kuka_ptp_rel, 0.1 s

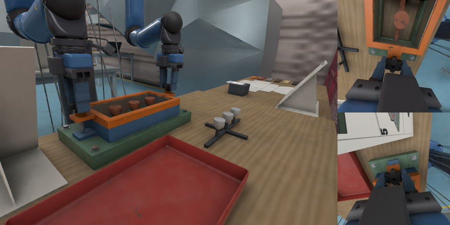R joints 7 -15 118 0 -102 89, 339 -249 130, 0 0 -100, -100 10 0, 42. L joints -21 -7 111 0 -103 -74, 369 101 130, 0 0 -100, -100 10 0, 42. Torso joints 816. Base. Camera 754 -464 279, -52 78 -36, 82 57 5

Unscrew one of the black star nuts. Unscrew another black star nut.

R: PTP_REL {A1 0.04, A2 0.05, A3 -0.02, A4 0.05, A5 0.00, A6 -11.54}
R: GRIP(32.3)
L: PTP_REL {A1 -0.12, A2 0.10, A3 -0.08, A4 -0.19, A5 -0.09, A6 11.64}
L: GRIP(32.7)
